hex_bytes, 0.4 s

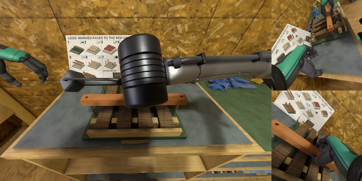R -9 223 232, 1 98 19, -3 -19 98, 26, tips 15 26 124, 22 67 125, 5 68 125, -12 69 121, -27 65 109. L -390 182 283, 0 100 0, -90 0 -44, 55, tips 15 -12 124, 21 -82 126, 4 -81 125, -13 -82 122, -28 -84 109. Base. Head 0 26. Camera 740, 0 63 78, 100 0 0

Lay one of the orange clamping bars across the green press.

7FB7C3930800800800E1D8008008008008008008008008008008008008008008008008008008008008006E9800800800800800800800800800800800800800800800800800800800800
